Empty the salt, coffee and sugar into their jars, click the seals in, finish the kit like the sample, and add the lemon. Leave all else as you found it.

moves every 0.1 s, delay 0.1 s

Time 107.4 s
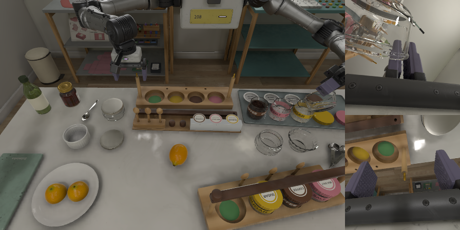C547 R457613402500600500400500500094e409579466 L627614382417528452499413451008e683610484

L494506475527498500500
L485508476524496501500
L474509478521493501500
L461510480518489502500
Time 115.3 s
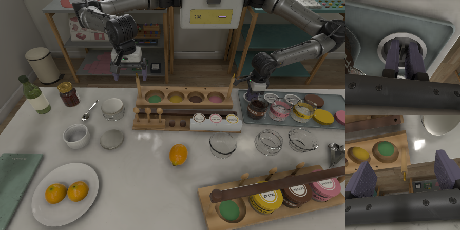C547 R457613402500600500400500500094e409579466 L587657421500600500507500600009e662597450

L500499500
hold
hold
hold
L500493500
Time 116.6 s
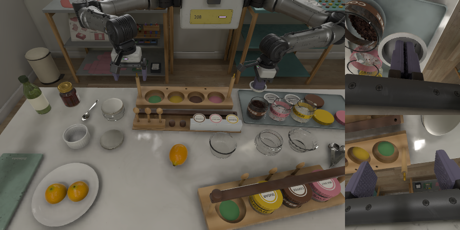C547 R457613402500600500400500500094e409579466 L586634413500600500508500600003e661586447

L499502485
L499503493
hold
hold
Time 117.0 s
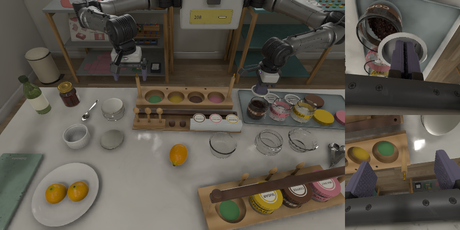C547 R457613402500600500400500500094e409579466 L586634406500600500508500600003e658585445

L501500500
L501500498
L499502492
L498504486
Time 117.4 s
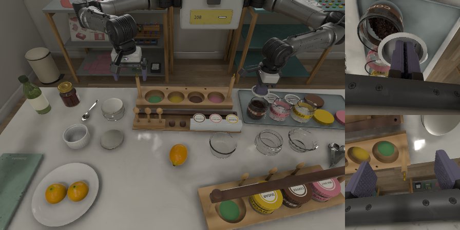C547 R457613402500600500400500500094e409579466 L586634405500600500508500600003e658585445

L498507481
L498509480
L499511486499501500500
L499512493
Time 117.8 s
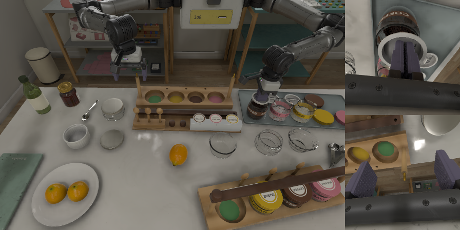C547 R457613402500600500400500500094e409579466 L585637397500600500508500600003e654587442

L500512498
L500510500
L500509501
L500510502
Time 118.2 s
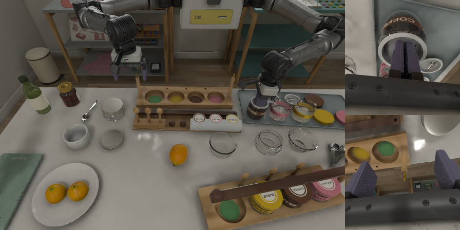C547 R457613402500600500400500500094e409579466 L585641396500600499509501600003e653589442

L500512503
L500513503
L500514503
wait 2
L500507502
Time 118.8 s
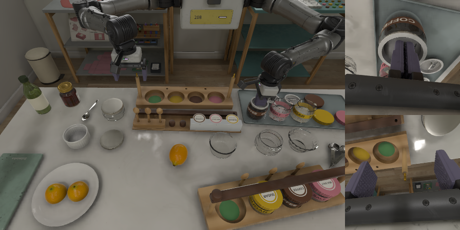C547 R458613401500600500400500500094e409579466 L585642396500600499509501600003e653589442

L500501501501500500513
L500500500
hold
hold
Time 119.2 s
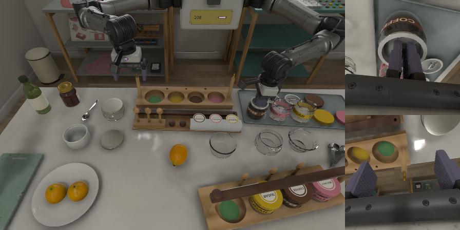C547 R457613402500600500400500500094e409579466 L585642396500600500509500600012e653589442

hold
hold
L500495500
L502490501
L507485504
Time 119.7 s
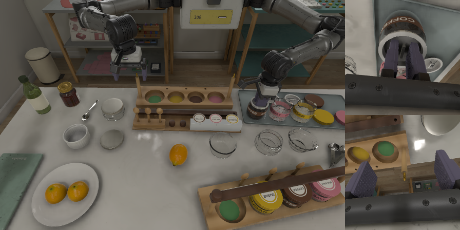C547 R457613402500600500400500500094e409579466 L585640396500600500509500600016e653589442

L514483509500500500503e514488508
L525485516
L535489521
L542494526
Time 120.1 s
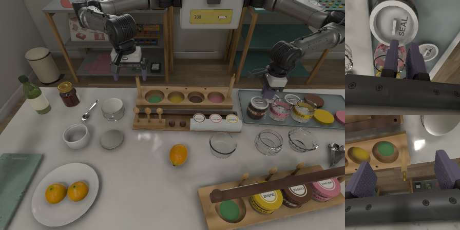C547 R457613402500600500400500500094e409579466 L593634401500600499509501600016e659585446

L544498528
L542500527
L536500523
L526500516
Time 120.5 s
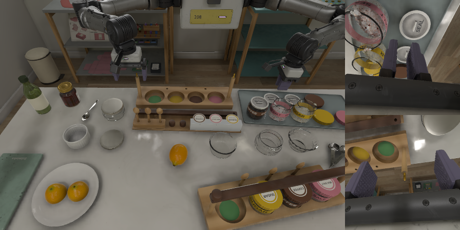C547 R457613402500600500400500500094e409579466 L611633413500600499509501600019e675584461

L516500510
L507500505
L502500501
hold
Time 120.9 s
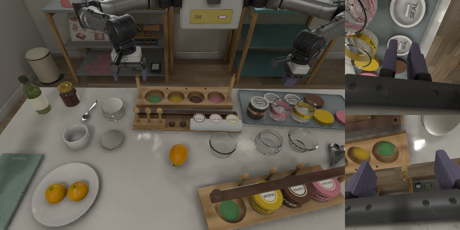C547 R457613402500600500400500500094e409579466 L617633417500600499509501600019e681583469

hold
L494509502
L488519504e494506493
L484531504e492509490
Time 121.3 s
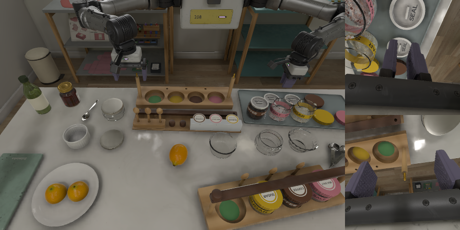C547 R458613402500600500400500500094e409579466 L616635417500600500509500600019e680584468

L485540503501499500500
L490541503
L495535502500500500500
L499524500
